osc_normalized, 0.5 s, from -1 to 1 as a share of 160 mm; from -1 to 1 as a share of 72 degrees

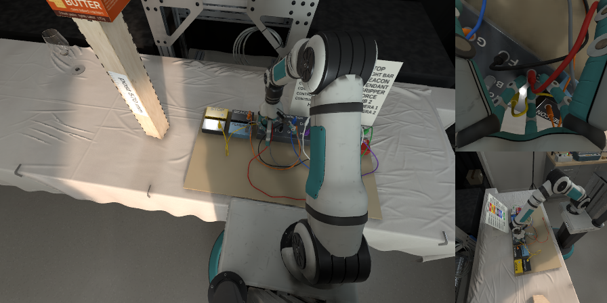R 578 104 83, -16 -8 -98, 30 95 -13, 98, tips 0 -118 127, 112 -37 129, 16 15 148, -18 25 145, -16 -4 147. Base. Camera 5 198 870, 46 8 -88, 17 -99 0

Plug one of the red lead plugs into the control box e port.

[-0.032, -0.028, 0.500, 0.054, -0.116, -0.059, -0.29, 0.000, 0.000, 0.000, 0.000, 0.000, 0.000, -0.009, 0.010, -0.003, 0.025, -0.047, -0.012, -0.026, -0.017, 0.001, 0.000, 0.000, 0.000]
